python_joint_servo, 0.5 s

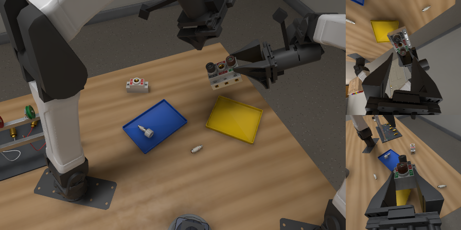R joints 13 33 84 65 23 84, 414 -43 969, -21 90 -39, 96 26 7, 45. L joints 34 17 61 75 71 -70, 401 52 1037, 16 -51 -85, 92 -22 31, 46. Camera -72 20 1400, 55 12 -83, 21 -98 0
right.servo_j([0.218, 0.574, 1.469, 1.129, 0.398, 1.462])
right.gripper.move(0.045)
left.servo_j([0.587, 0.297, 1.068, 1.317, 1.232, -1.219])
left.gripper.move(0.046)

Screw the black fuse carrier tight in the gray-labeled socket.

right.servo_j([0.260, 0.201, 1.840, 0.907, 0.683, 1.794])
right.gripper.move(0.035)
left.servo_j([0.412, 0.152, 1.314, 1.113, 1.481, -0.807])
